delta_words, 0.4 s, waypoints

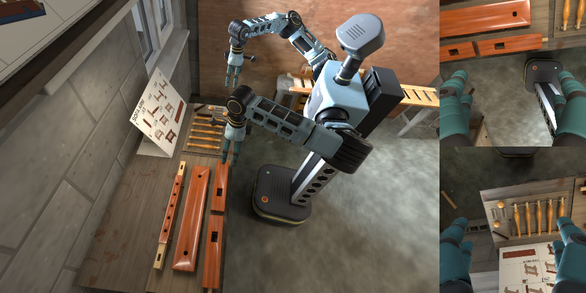R 101 613 894, 0 100 0, -24 0 -97, 112, tips 19 -66 131, 19 66 131, -19 66 131, -19 -66 131. L 80 612 461, 0 100 0, 24 0 97, 112, tips 19 66 131, 19 -66 131, -19 -66 131, -19 66 131. Base. Camera 1742, 4 80 60, 100 -5 0

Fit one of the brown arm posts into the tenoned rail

R up 1 near 2 tipaway 0 L near 1 tipaway 0 B498554447
